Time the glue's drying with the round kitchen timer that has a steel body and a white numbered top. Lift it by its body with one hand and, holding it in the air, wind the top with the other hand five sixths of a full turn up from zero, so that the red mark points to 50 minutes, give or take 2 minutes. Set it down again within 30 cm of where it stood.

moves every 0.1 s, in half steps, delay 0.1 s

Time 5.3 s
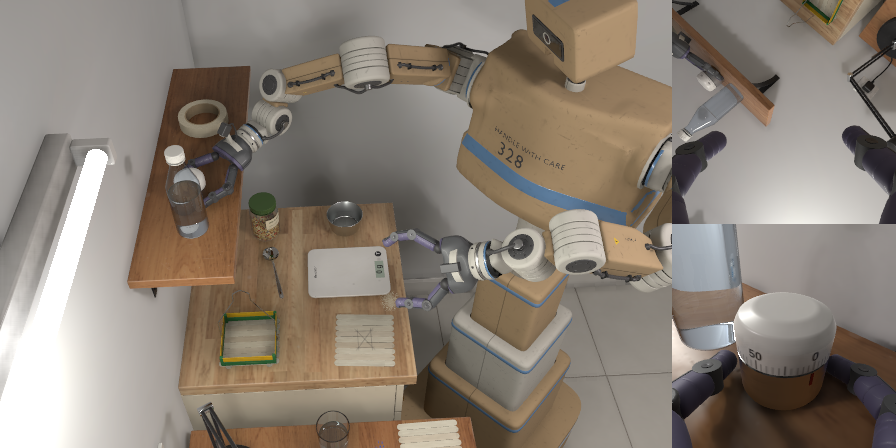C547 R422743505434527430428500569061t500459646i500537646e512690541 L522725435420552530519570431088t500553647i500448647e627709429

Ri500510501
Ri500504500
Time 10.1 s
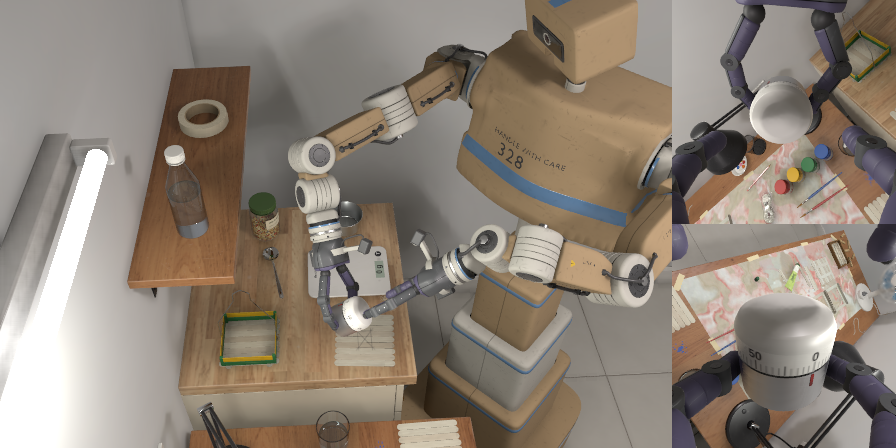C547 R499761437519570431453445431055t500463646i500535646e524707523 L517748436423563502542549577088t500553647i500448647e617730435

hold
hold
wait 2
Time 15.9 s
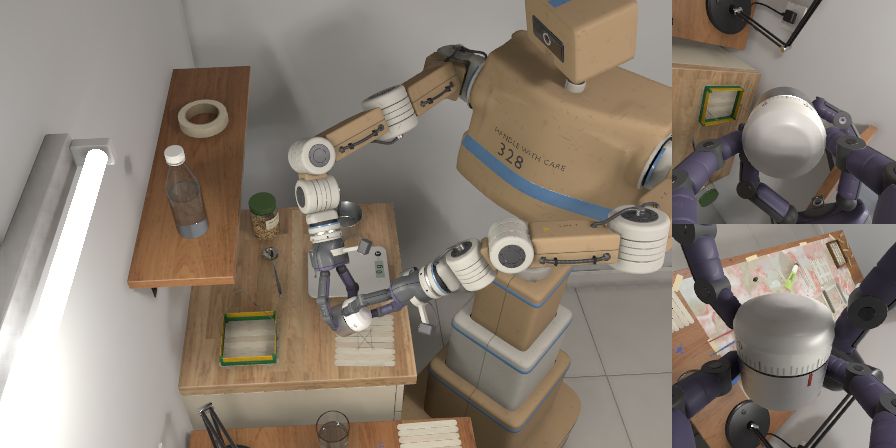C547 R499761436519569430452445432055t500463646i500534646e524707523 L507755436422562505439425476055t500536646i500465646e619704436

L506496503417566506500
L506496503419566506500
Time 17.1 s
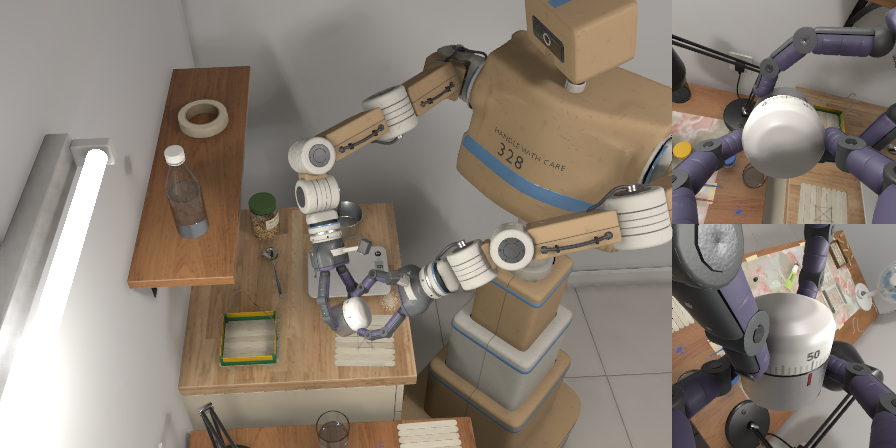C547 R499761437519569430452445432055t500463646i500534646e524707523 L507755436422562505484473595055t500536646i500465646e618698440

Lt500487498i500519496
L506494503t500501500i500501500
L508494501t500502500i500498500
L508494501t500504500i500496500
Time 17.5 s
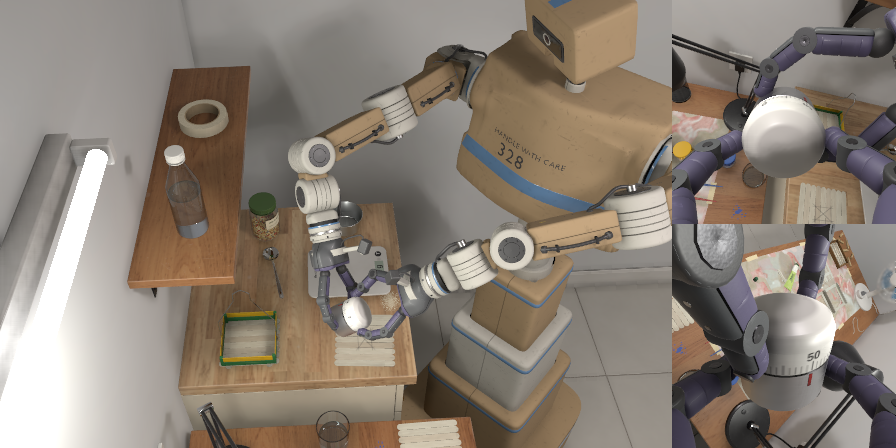C547 R499761437519569430452445432055t500463646i500534646e524707523 L507755436422562505484473595059t500538646i500463647e619697440

Lt500509500i500490500
L508494503t500510500
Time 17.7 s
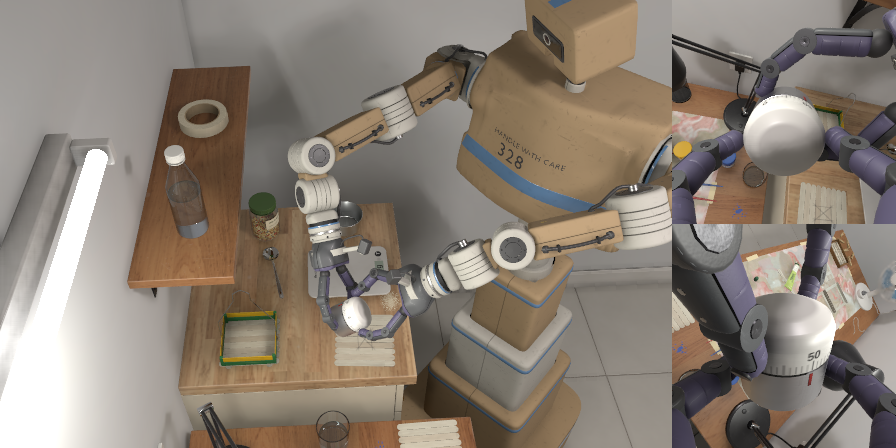C547 R499761437519569431452445432055t500463646i500534646e524707523 L508755435422562505485473595065t500541646i500460647e619697440

L514488502t500506500i500494500
L524480501t500501500
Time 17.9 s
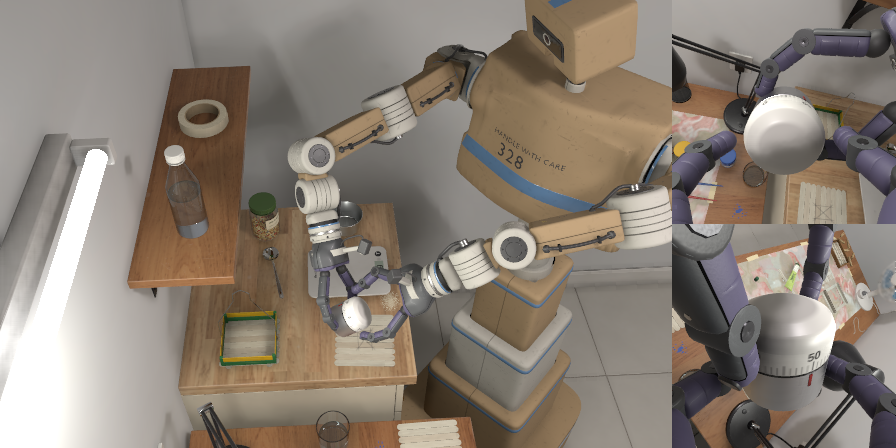C547 R499761437519569431452445432055t500463646i500534646e524707523 L509754435422562505485473595077t500548646i500454647e620696439

L538470501
R507496509 L551462498
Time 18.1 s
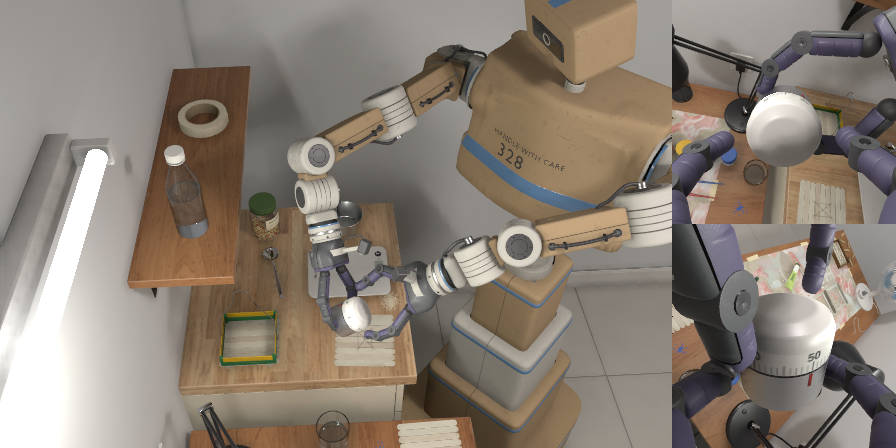C547 R499761437519569431452445432055t500463646i500534646e524707523 L511752435422562505484473595077t500547646i500454647e621695439

R501492512500506498500 L559454499
R490486517501514494500 L561452499
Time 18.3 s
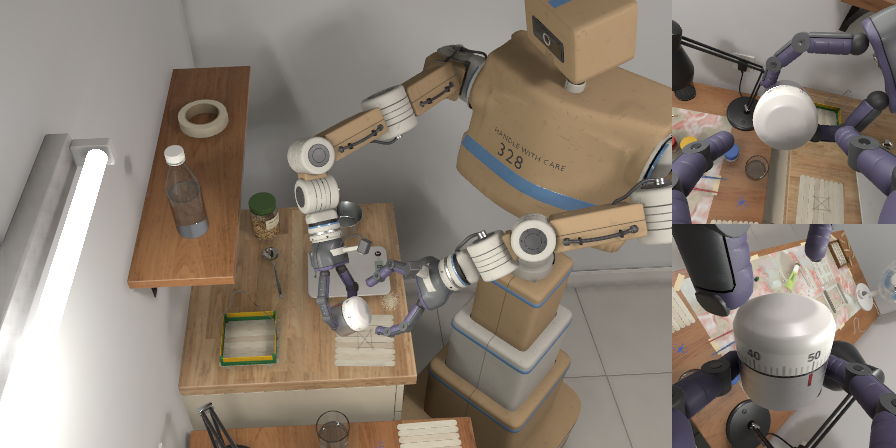C547 R499761437519569430451445432055t500463646i500534646e525706523 L518747435421562505485473595076t500547646i500454647e629689436

R475478525502524486500 L557454499
R457470535502536480500 L551458498
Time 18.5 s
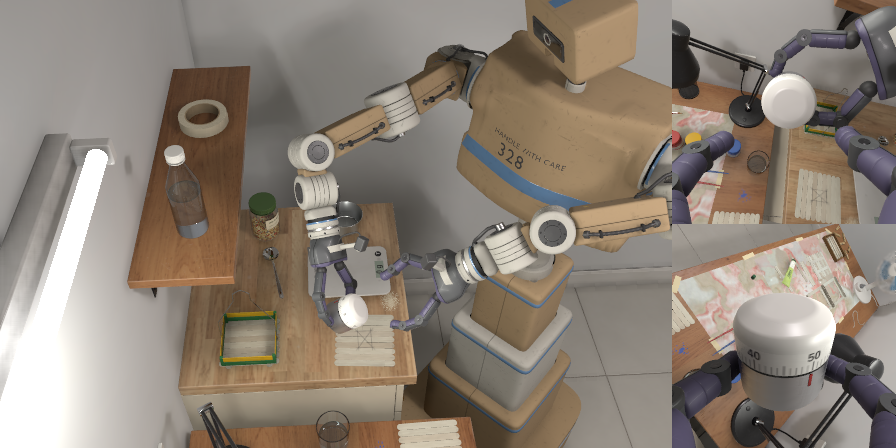C547 R496759439516569429443448436055t500463646i500534646e525704523 L524742434421562505484473595076t500547646i500454647e635685434

R444462548503546474500 L538468501
R441456557501552472500 L524480501
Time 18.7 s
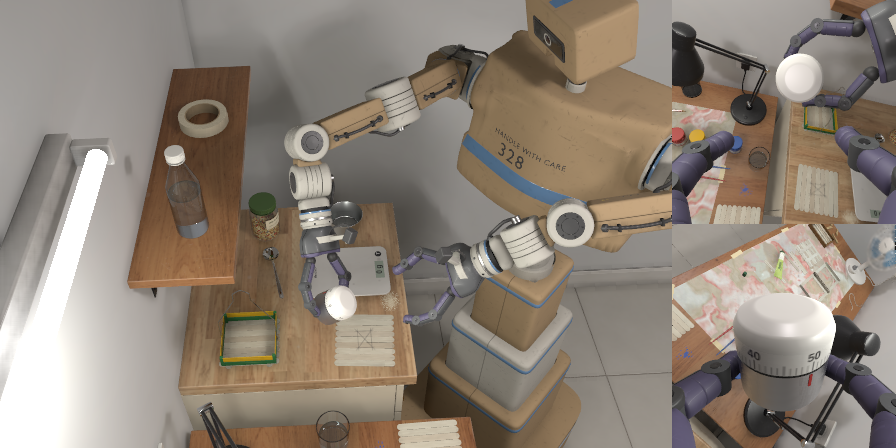C547 R489755443510569428429455447055t500463646i500534646e526700524 L528739434421562505485473595076t500547646i500454647e640682434

R439454567498556469500e504450519 L514488504
R443452574495554471500e505450523
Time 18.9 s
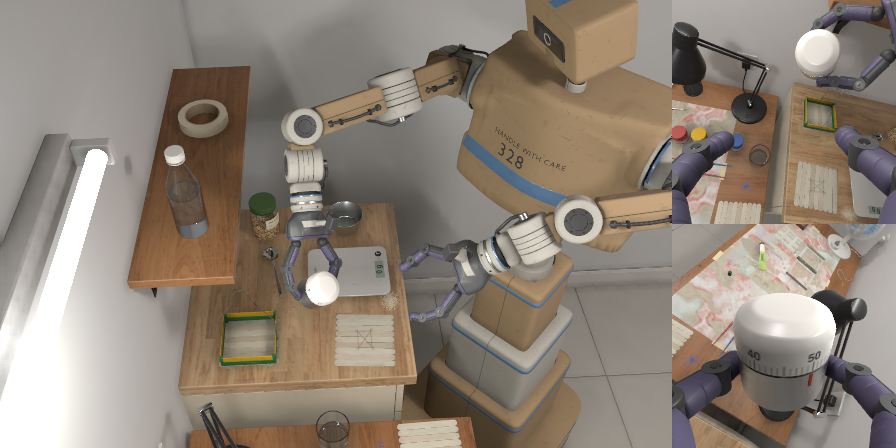C547 R484751448505568427418461459055t500463646i500534646e526698525 L530737434422562505484473595076t500547646i500454647e641682433

R444450580493554471500e505452525
R447450586491556473500e507454523 L502498502
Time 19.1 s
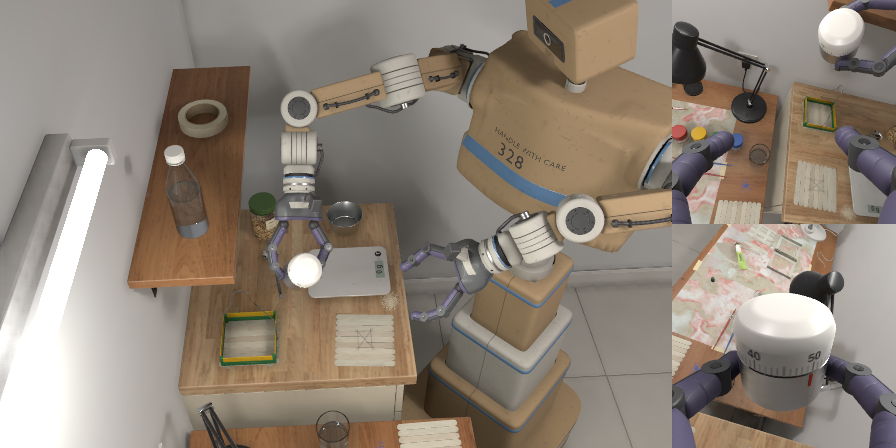C547 R475745458495565425405473483055t500463646i500534646e529688528 L530737434422562505485473595076t500547646i500454647e641682433

R450454593491554473500e509456525
R454458597489554474500e505460527
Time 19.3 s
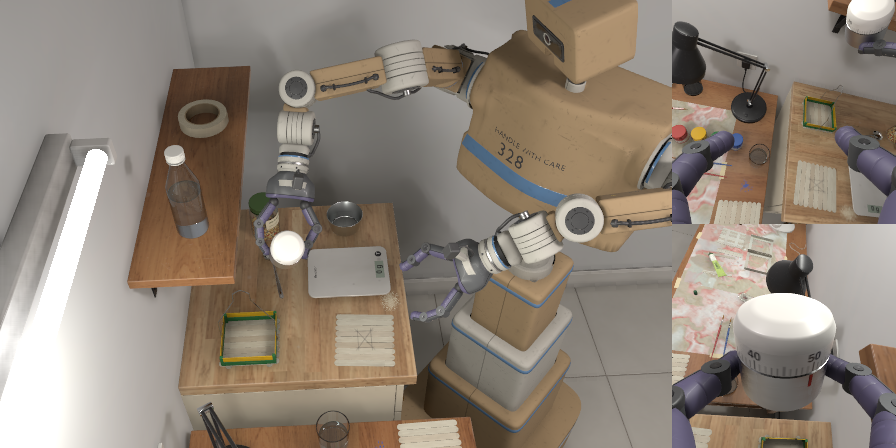C547 R469740468486564424402482504055t500463646i500534646e530683531 L530737434422562505485473595076t500547646i500454647e641682433

R453460605483554474500
R450466613479556473500
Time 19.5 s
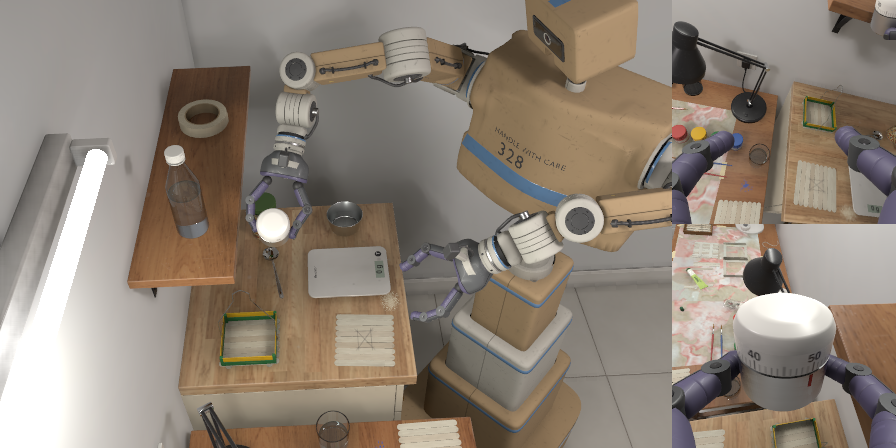C547 R464736479476561424403493525055t500463646i500534646e531678534 L530737434422562505485473595076t500547646i500454647e641682433

R448474615477554477500
R440482614474552481500
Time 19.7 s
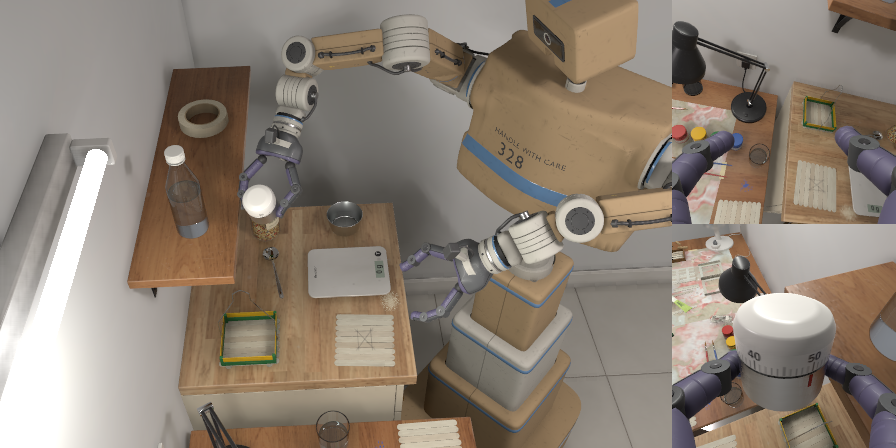C547 R458733491466557425410505544055t500463646i500534646e531675538 L530737434422562505485473595076t500547646i500454647e641682433

R427492600473548489500e465492540
R415498582474542499500e458506533
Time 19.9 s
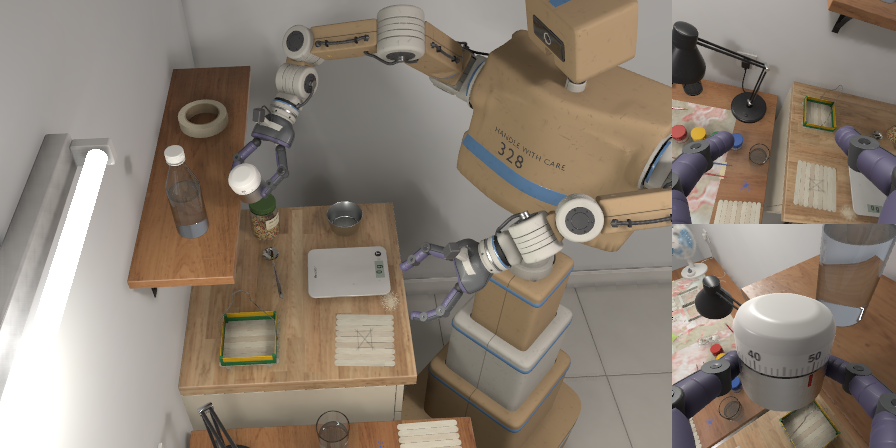C547 R449732502455551426420515559055t500463646i500534646e527674543 L530737434422562505485473595076t500547646i500454647e641682433

R409504551482530514500e454526515
R402510524491520527500e452544500
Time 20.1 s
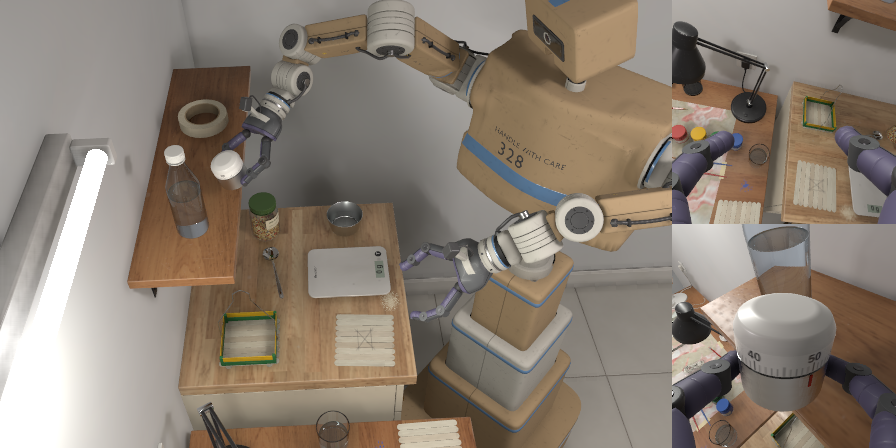C547 R438733508445543429427517567055t500463646i500534646e522676545 L530737435422562505485473595076t500547646i500454647e641682433

R416514492498510536500e457554489
R434520476500502536500
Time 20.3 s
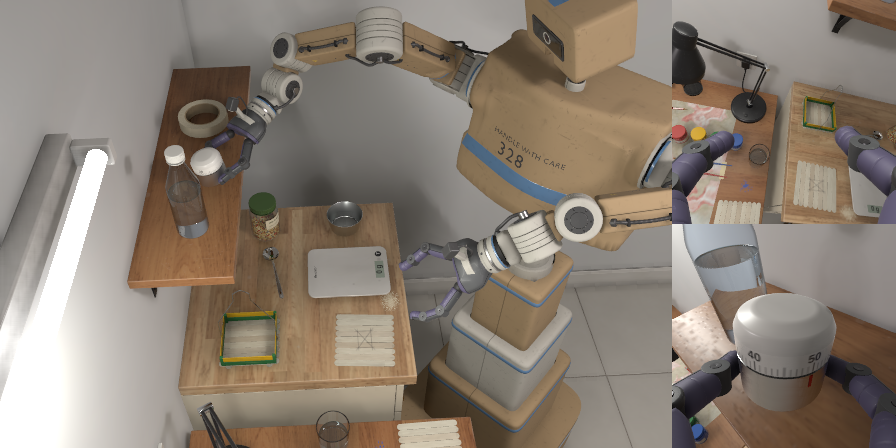C547 R428735508437535431429509569055t500463646i500534646e517681545 L529738434422562505485473595076t500547646i500454647e641682433

R464530478501498526500
R488538486502498514500
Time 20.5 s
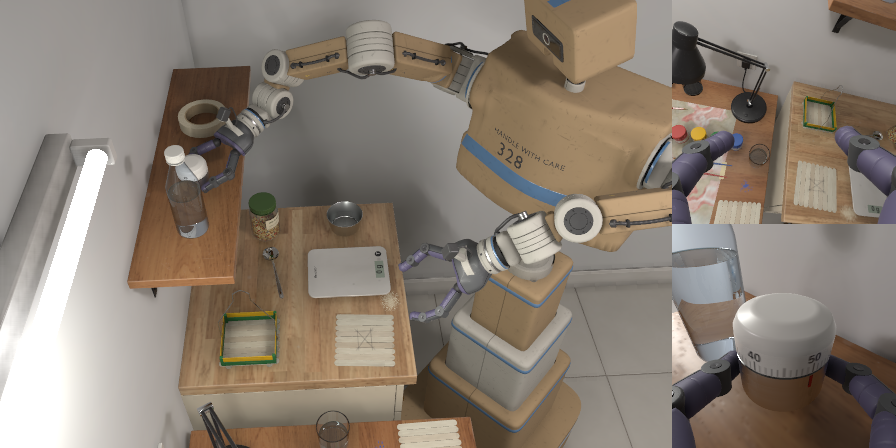C547 R423738506434529430428502569055t500463646i500534646e514686544 L529738434422562505485473595076t500547646i500454647e641682433

R501532494501500506500
R506518499
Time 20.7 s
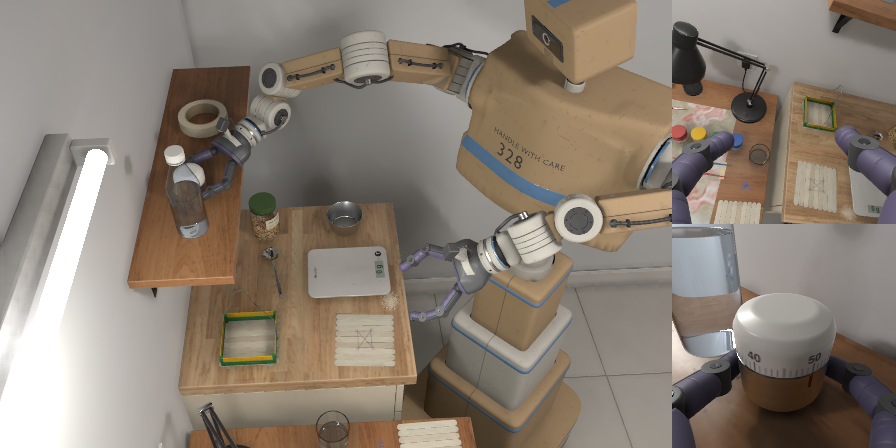C547 R422742505434528430427500569055t500463646i500534646e513689542 L529737434422562505485473595076t500547646i500454647e641682433

R508508499
L504498500
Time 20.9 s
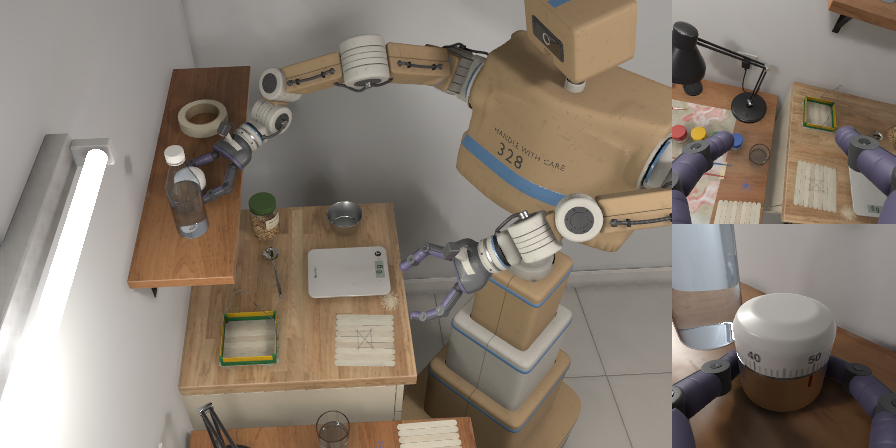C547 R422743505434527430428500569055t500463646i500534646e512690542 L530737434422562505485473595076t500547646i500454647e641682433

hold
hold
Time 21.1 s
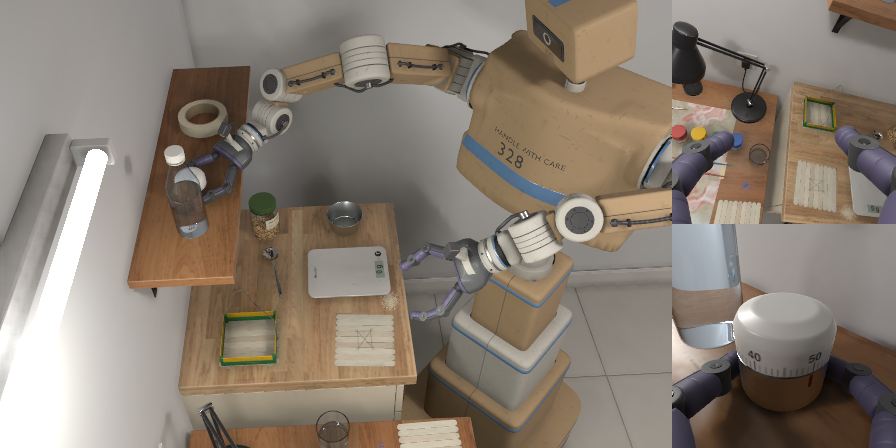C547 R422743505434527430428500569055t500463646i500534646e512690542 L530737434422562505485473595076t500547646i500454647e641682433

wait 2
L504498498
L504498497
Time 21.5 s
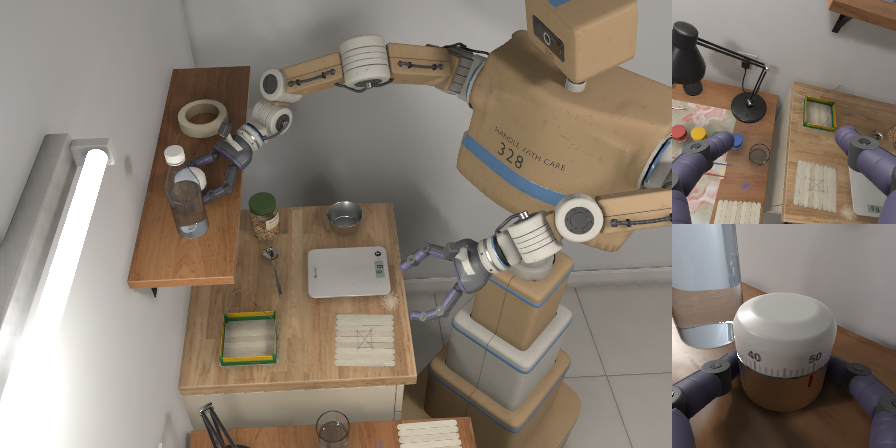C547 R422743505434527430428500569055t500463646i500534646e512690542 L530737434422562505485473595076t500547646i500454647e641682433

hold
hold
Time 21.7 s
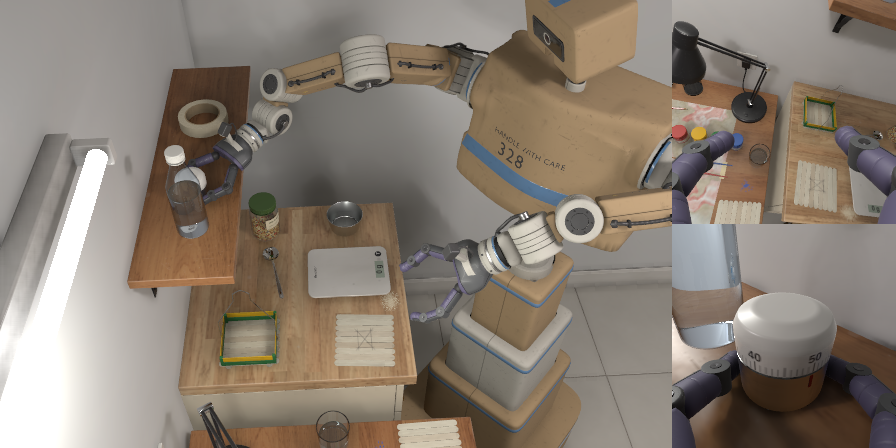C547 R422743505434527430428500569055t500463646i500534646e512690542 L530738434422562505485473595076t500547646i500454647e641682433

hold
Rt500513498i500482497
R506500501t500501500i500499500
Rt500498500i500502500
R506500503t500496500i500503500
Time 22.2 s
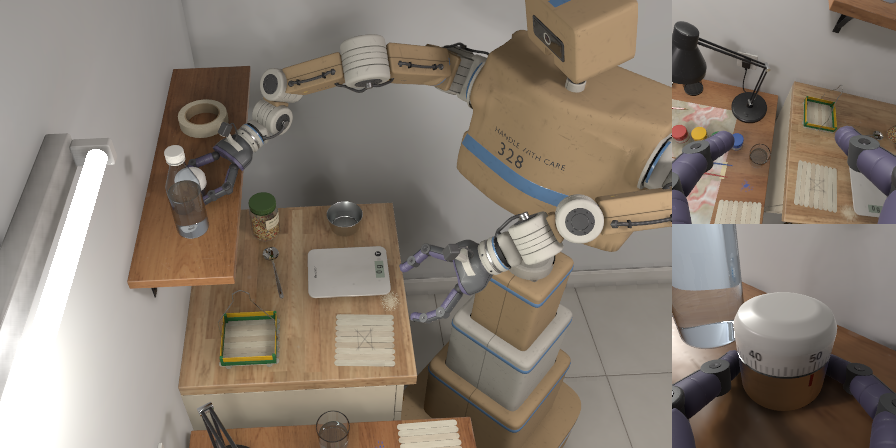C547 R423744505434527430428500569059t500462646i500537646e512690542 L530738434422562505485473595076t500547646i500454647e641682433

Rt500490500i500510500
R507496505t500490500i500511500
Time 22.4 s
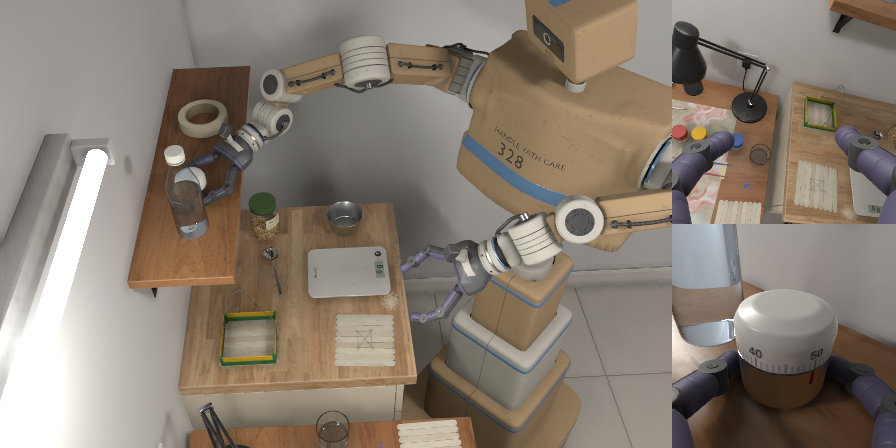C547 R423744505434528430428500569065t500458646i500539646e512690542 L530738434422562505485473595076t500547646i500454647e641682433

R515490512t500495500i500508500
R524486519i500503500
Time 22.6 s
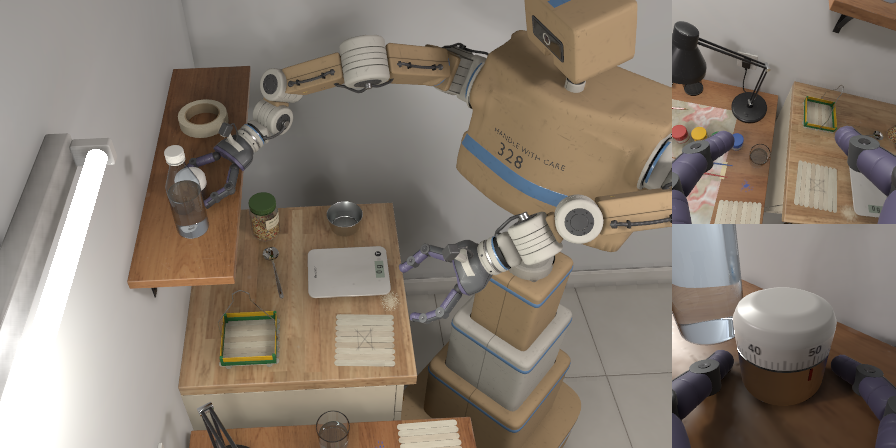C547 R423744506434528430428500569078t500452646i500546647e513690542 L529738434422562505485473595076t500547646i500454647e641682433

R536480533e505480509
R547474544e508472515
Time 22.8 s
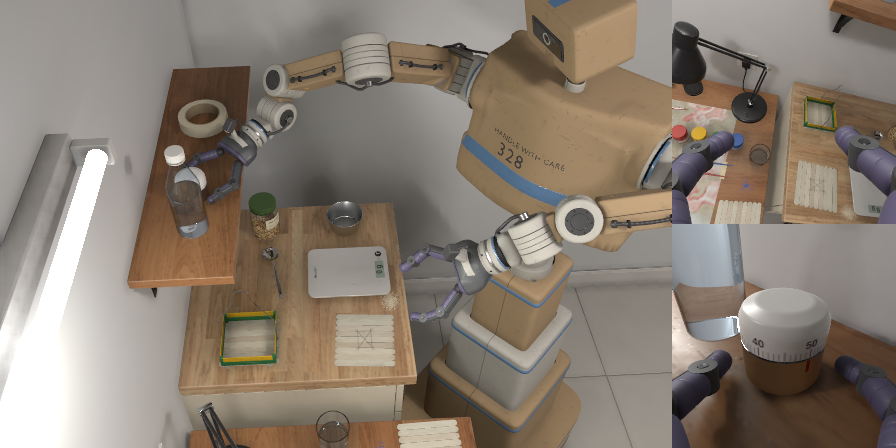C547 R427742509434528431428500569078t500453646i500547647e514687543 L530737434422562505485473595076t500547646i500454647e641682433

R550466548e510470517
R550458550e511460529
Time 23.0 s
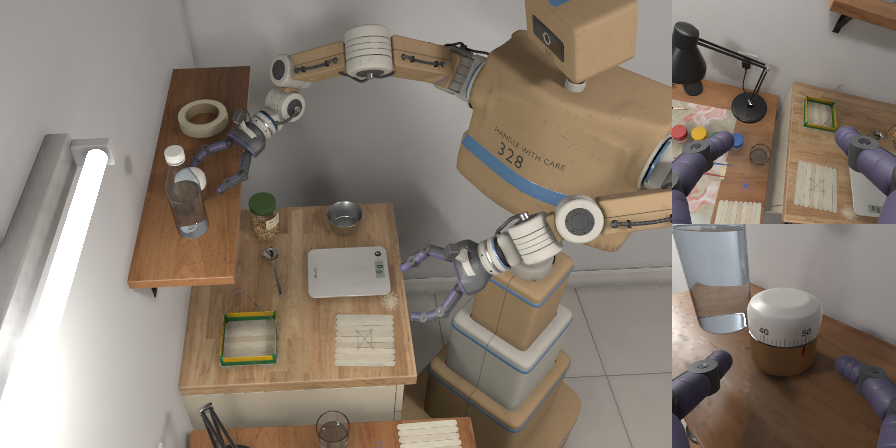C547 R432739515433528431428500569078t500453646i500547647e515684545 L530738434422562505485473595076t500547646i500454647e641682433

R547454546e512446548
R543456542e517442558
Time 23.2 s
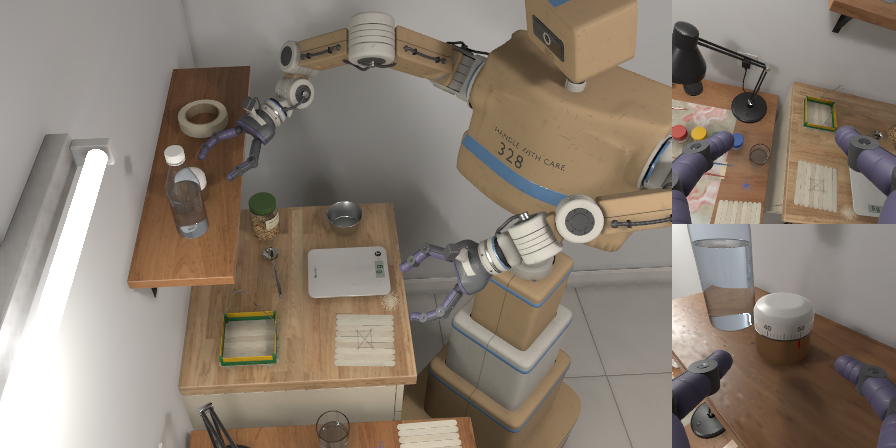C547 R435735519433527431428500569078t500453646i500547647e516681547 L530737434422562505485473595076t500547646i500454647e641682433

R534462532e518452555
R524472521e513466542
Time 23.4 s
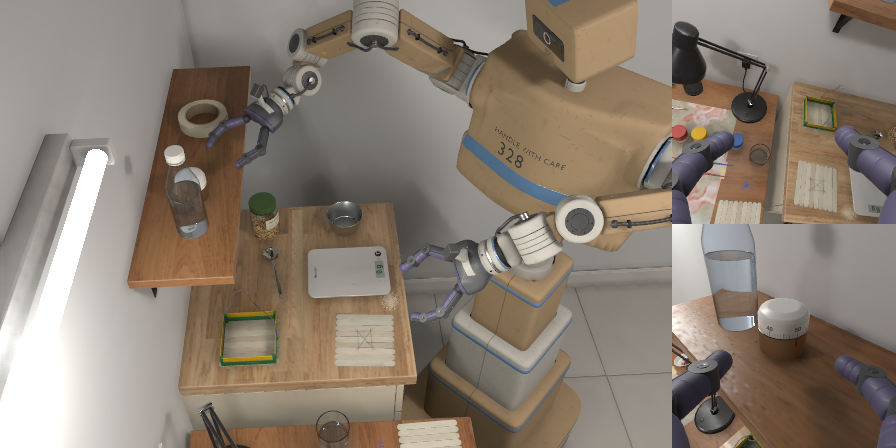C547 R440730524433527431428500569078t500453646i500547647e519672556 L530738434422562505485473595076t500547646i500454647e641682433

R513486508e506484521
R508494503e501496506
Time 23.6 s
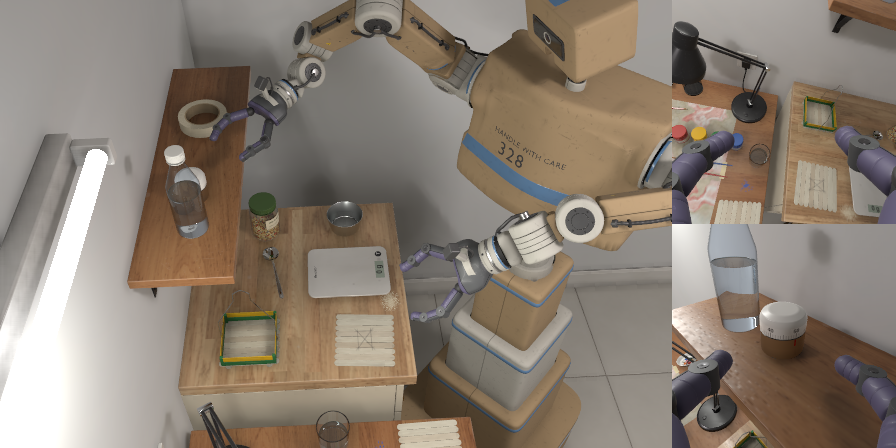C547 R441729525434527430428500569078t500453646i500547647e520669559 L530737434422562505485473595076t500547646i500454647e641682433

hold
hold
